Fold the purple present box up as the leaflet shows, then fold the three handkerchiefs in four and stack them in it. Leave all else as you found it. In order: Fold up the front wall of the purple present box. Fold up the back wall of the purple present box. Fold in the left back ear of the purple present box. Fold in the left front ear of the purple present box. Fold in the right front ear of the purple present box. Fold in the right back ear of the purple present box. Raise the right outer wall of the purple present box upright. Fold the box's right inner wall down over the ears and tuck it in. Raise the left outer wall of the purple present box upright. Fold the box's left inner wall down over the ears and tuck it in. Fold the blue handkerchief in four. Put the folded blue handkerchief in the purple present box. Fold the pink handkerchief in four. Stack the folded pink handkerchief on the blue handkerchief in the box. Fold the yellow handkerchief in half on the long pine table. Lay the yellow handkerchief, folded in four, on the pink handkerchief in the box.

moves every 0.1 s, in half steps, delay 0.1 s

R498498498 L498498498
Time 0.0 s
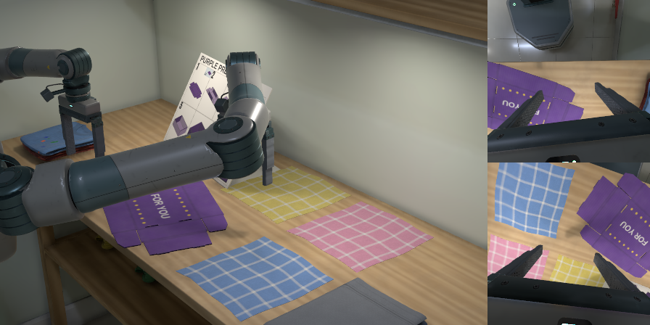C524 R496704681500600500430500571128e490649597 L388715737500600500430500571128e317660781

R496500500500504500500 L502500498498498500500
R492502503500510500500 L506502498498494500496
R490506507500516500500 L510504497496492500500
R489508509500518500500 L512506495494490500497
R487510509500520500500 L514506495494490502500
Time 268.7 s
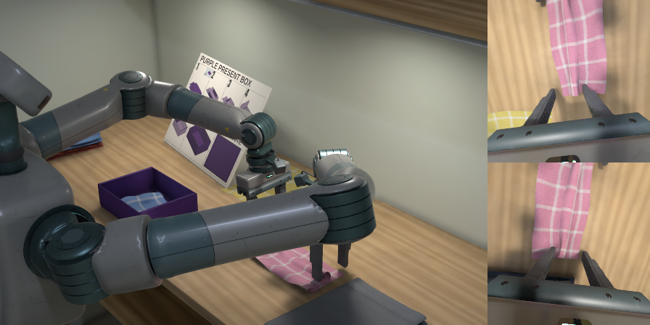C524 R540738625500599511580493560066e534651535 L510738668511599497420507440067e427659706

L489502493
hold
R496500498
hold
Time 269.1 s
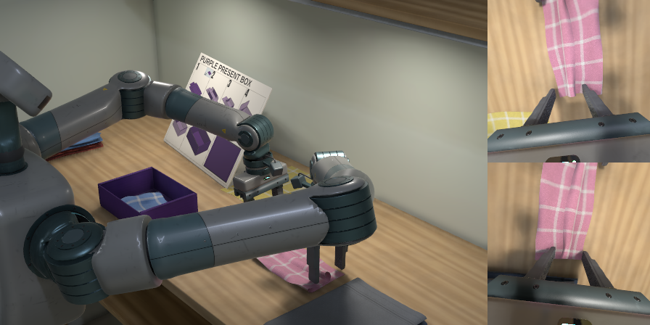C524 R539738624500599511580493560066e534651534 L509738667511599497420507440067e426659707

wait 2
R504488504502500498500 L502490506502500498500
R511480507502500496500 L509482511
R519474515 L517476517
R523476518 L521478521502500498500
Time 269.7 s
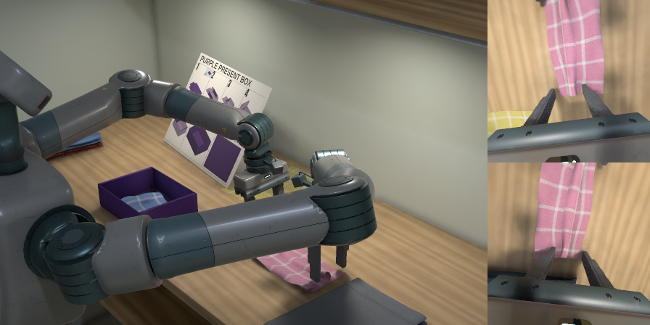C524 R540737624501599511580492560066e534651534 L510737668512599497420508440067e426658707

R523488520 L523488520
R523498518 L521498521
R519508515 L517508515
R515512513 L515512513
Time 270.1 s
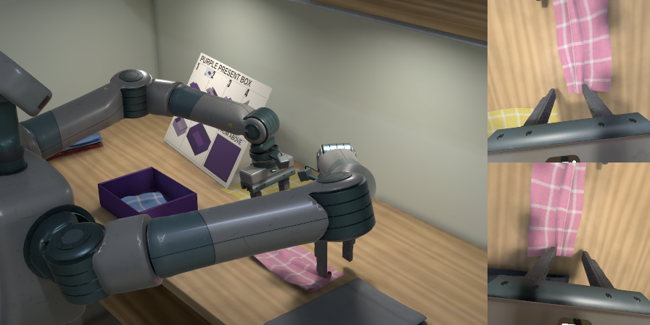C524 R544735627502599511580492560066e533651536 L514735671512599498420508440067e427658706

R513514511 L513514511
R513512511 L513514511
R513510511 L513510511
R515506513 L515506511
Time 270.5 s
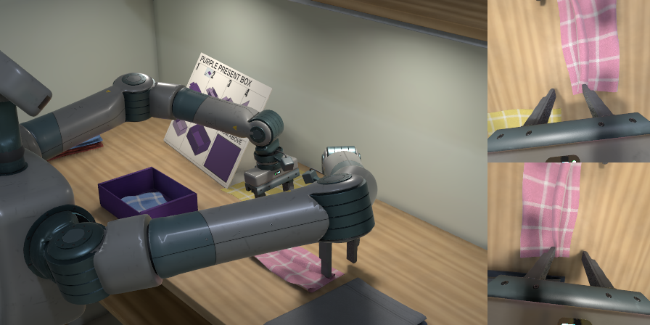C524 R547738629502599511580492560066e534652539 L516738673512599498420509440067e429659705

R515502513 L515502513
R515500515 L515500513
R511498511 L511498511
hold
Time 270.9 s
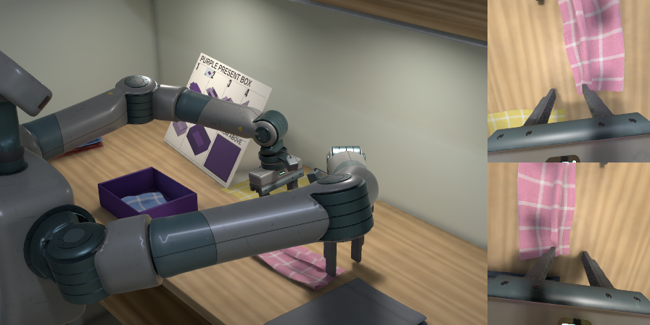C524 R549738631502599511580492560066e534654541 L519739675512599498420509440067e430661704

L500498502
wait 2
R496488498502500500500 L496488498498500498500
R494480496504500502500 L496478498
R488472497506498504500 L493470492494500494500
